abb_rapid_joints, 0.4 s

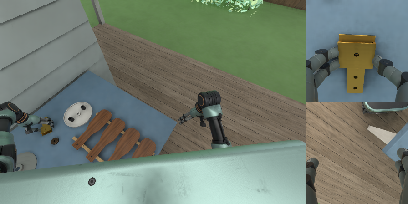R joints -9 10 119 10 -109 -85, 358 -270 80, 0 0 -100, 0 100 0, 126, tips 0 -75 146, 12 74 147, -12 74 147. L joints 23 44 40 42 -75 -102, 426 644 16, 0 0 -100, -37 93 0, 52, tips 0 33 145, 12 -35 146, -12 -35 146. Torso joints 765. Base. Camera 119 -6 750, 50 -5 -87, -10 -99 0
T_ROB_R: MoveAbsJ [-9.0,9.6,118.7,10.1,-109.4,-85.1], vmax, fine, tool0;
T_ROB_R: g_MoveTo 126.1;
T_ROB_R: Set_thumb [0.0,-74.9,145.6];
T_ROB_R: Set_index [11.5,73.6,146.7];
T_ROB_R: Set_middle [-11.5,73.6,146.7];
T_ROB_L: MoveAbsJ [22.9,44.3,39.8,41.9,-75.1,-101.7], vmax, fine, tool0;
T_ROB_L: g_MoveTo 51.6;
T_ROB_L: Set_thumb [0.0,33.5,144.7];
T_ROB_L: Set_index [11.5,-35.4,146.2];
T_ROB_L: Set_middle [-11.5,-35.1,146.2];
Set_torso [765.1];
Set_base [0.0,0.0,0.0];

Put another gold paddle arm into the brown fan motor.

T_ROB_R: MoveAbsJ [-9.0,9.7,118.8,10.2,-109.3,-85.1], vmax, fine, tool0;
T_ROB_L: MoveAbsJ [20.1,46.2,45.7,44.0,-78.0,-99.0], vmax, fine, tool0;
T_ROB_L: g_MoveTo 36.7;
T_ROB_L: Set_thumb [0.0,6.5,136.7];
T_ROB_L: Set_index [11.5,-12.4,141.2];
T_ROB_L: Set_middle [-11.5,-11.0,141.2];
Set_base [-0.3,0.0,0.0];
